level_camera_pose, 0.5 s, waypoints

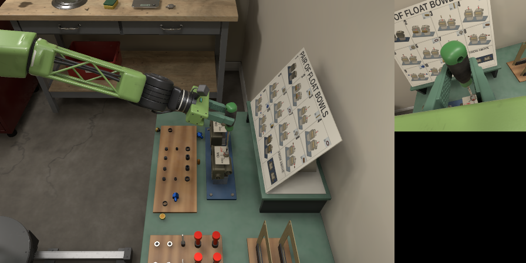R 111 670 656, 93 36 -5, -5 0 -100, 33. Base. Camera 1866, 1 75 67, 100 -1 0
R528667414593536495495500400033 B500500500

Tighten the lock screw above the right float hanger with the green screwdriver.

R528669414593536495495500400000
